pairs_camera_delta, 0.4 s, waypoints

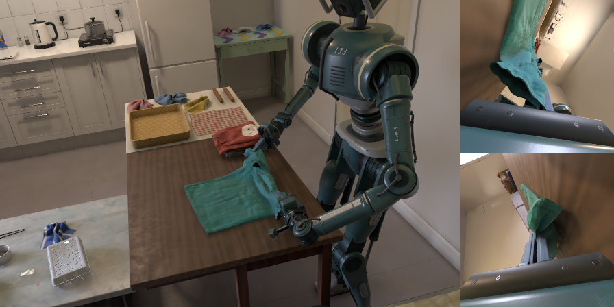R 105 -11 1668, -61 65 -46, 43 75 50, 3. L 166 145 1364, -27 -42 87, -31 -81 -49, 3. Base. Camera 1656, -9 -87 -48

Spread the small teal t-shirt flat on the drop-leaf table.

R: position x=+7 y=+12 z=+13 rotation rx=+4.4 ry=+7.1 rz=-7.9 grip=-2 | L: position x=+10 y=+10 z=+4 rotation rx=-1.2 ry=-1.1 rz=-14.2 grip=-1
